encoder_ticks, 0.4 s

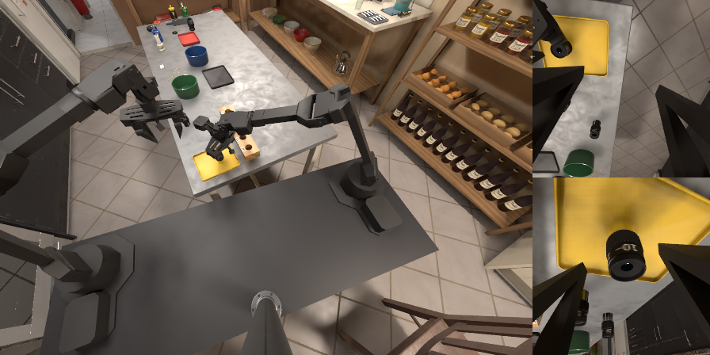R joints 59 35 75 -6 50 17, 368 11 74, 24 24 -94, -70 71 1, 66. L joints 52 13 72 -3 96 52, 325 145 260, 2 5 -100, 0 100 5, 66. Camera -144 -21 689, 47 -16 -87, -32 -95 0
2719,2451,2900,1983,2622,2242,66,2640,2195,2873,2018,3140,2638,66

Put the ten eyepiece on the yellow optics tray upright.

2719,2314,3002,1985,2651,2239,66,2640,2195,2873,2018,3140,2638,66
